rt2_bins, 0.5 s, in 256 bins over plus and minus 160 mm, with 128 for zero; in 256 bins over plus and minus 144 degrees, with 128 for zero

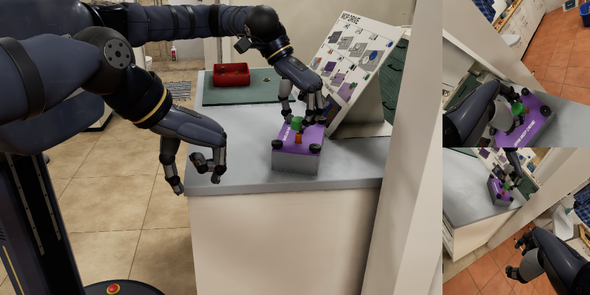R 451 -107 1006, 0 0 -100, 69 72 0, 27, tips 15 17 124, 15 75 125, 6 43 74, -10 41 66, -21 39 59. L 545 212 984, 0 0 -100, -96 28 0, 21, tips 15 -27 124, 24 -62 126, 5 -63 125, -10 -43 56, -22 -42 51. Base. Camera 656 -509 1286, -34 83 -45, 93 36 -4

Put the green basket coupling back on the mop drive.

0 128 128 128 128 128 128 184 128 128 128 128 128 128 128 128 128 128 128 128 128 128 128 128 128 126 128 128 128 239 128 126 127 128 130 127 128 130 127 128 128 128 128 128 128 128 128 128
